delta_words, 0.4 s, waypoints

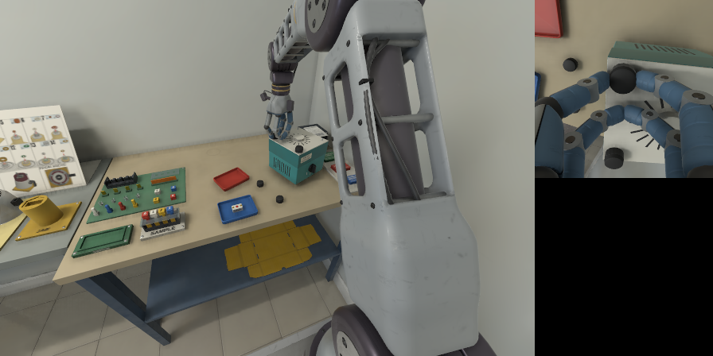R 44 333 672, 0 100 0, 69 0 73, 21, tips 19 -19 147, 18 18 146, -18 6 142, -18 -5 142. Base. Head -19 39. Camera 503, 0 63 78, 100 0 0

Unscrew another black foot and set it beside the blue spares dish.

R right 5 away 16 ccw 55 close 15t500519493i500475489m500488494r500512494 B500500500
